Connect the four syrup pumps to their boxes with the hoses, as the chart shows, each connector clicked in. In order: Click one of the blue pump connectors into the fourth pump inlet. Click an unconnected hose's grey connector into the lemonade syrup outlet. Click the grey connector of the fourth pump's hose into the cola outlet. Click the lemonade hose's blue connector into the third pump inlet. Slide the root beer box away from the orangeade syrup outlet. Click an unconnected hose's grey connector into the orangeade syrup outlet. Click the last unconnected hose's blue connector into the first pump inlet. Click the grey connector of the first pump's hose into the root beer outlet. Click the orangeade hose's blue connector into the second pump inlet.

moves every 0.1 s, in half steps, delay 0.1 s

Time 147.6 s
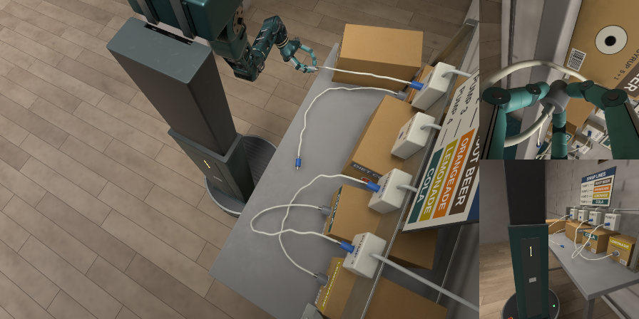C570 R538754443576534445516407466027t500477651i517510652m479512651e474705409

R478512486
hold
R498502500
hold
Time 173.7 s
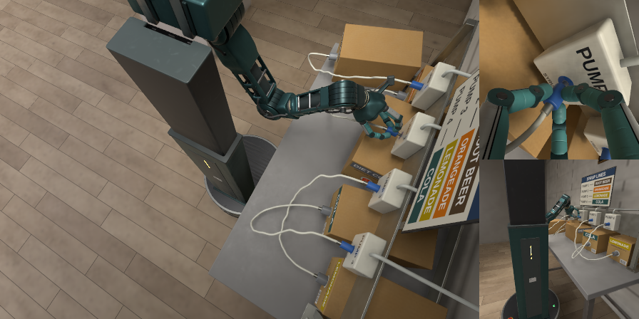C570 R586698338572557461484459410015t500482650i510506649m485509651e497701367

Rt499529481i477486482m533474469
R504500499t499530479i476485480m534474467
R507500497t499530480i477485481m534474467
R509502493t499529480i478486482m535473466
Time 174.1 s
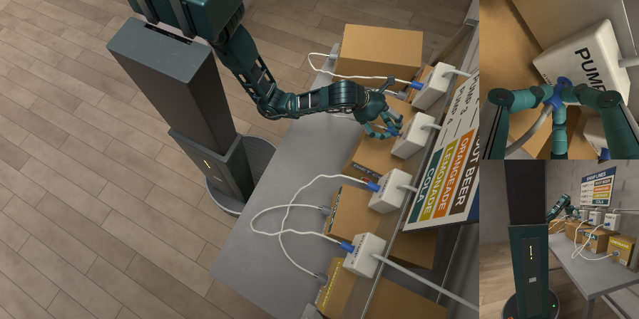C570 R586698338573557461484459410013t500483650i508505647m485509651e497701367

R513504492t499529481i479487484m535473466
R518506491t499529481i480487484m535473466
R518506491t499529480i480487484m535473465
R516506490t499529481i480488485m535473465
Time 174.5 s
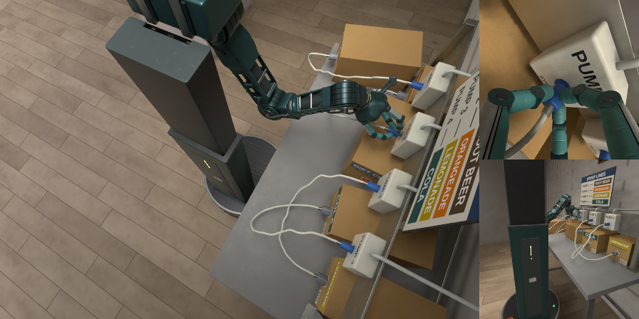C570 R587697337573556461484459410012t500484649i507504646m484509651e498701366

R520506489t499529480i481488485m535473465
R524506488t499529481i481488486m535473465
R527506486t500527483i475486478m536479469
R531506483
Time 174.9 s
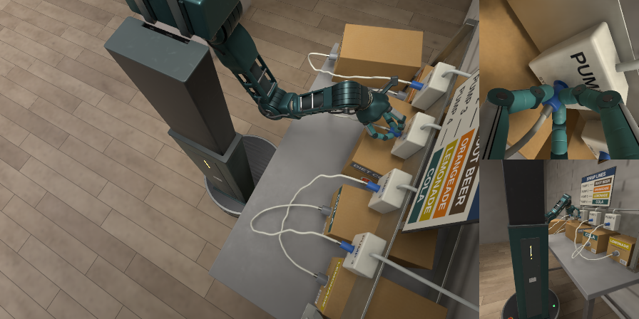C570 R588697337572557461484459410012t500484649i507504646m485509651e499700366

R535506481
R533508483i479488481
Rt500523485i490494492
R518516491500500502500i495497499
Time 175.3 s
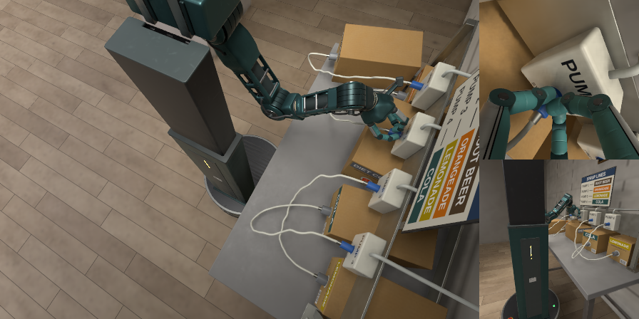C570 R591696336573557461484459410010t500487648i492495634m486508650e501699364

R513516492
R509516495
R505516497
R500518498
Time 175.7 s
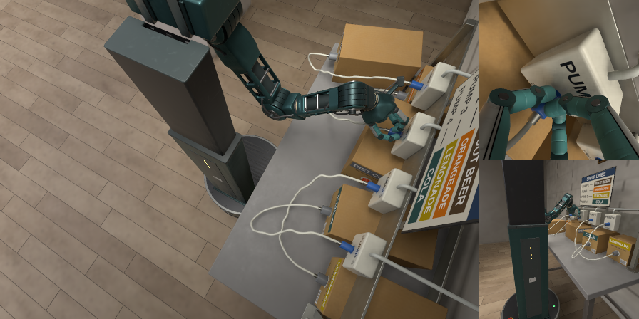C570 R591696336572557461484459410011t500486649i491495634m485508651e502698364

R498518502
R493518503
hold
R493518503
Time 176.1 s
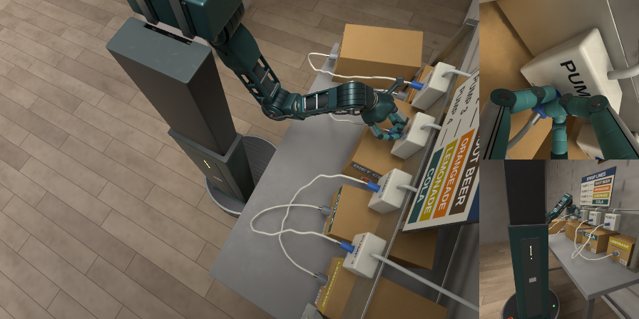C570 R590696336573556461484459410010t500486649i491495634m486508651e501699365

hold
hold
hold
hold
